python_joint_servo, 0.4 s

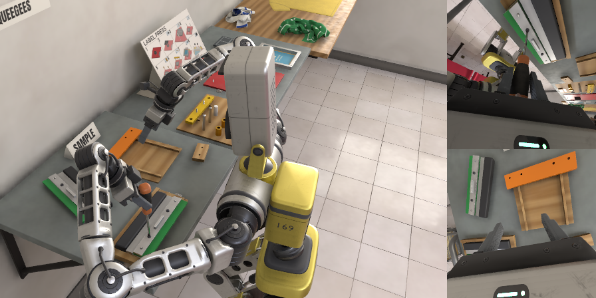R joints 139 42 -114 117 -74 71 73, 426 -135 1023, 40 9 -91, -4 -99 -12, 80. L joints 97 50 -68 107 -43 106 111, 306 152 1035, -43 -33 -84, 60 -80 0, 33. Torso joints 300. Base. Camera -77 853 1861, 19 -75 -63, -96 -29 5
right.servo_j([2.433, 0.737, -1.998, 2.040, -1.287, 1.241, 1.272])
right.gripper.move(0.080)
left.servo_j([1.693, 0.871, -1.180, 1.871, -0.745, 1.858, 1.930])
left.gripper.move(0.033)
torso.move(0.300)
base.move(0.000, 0.000, 0.000)

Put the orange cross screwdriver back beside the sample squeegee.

left.servo_j([1.737, 0.853, -1.158, 1.829, -0.723, 1.888, 1.943])
left.gripper.move(0.000)
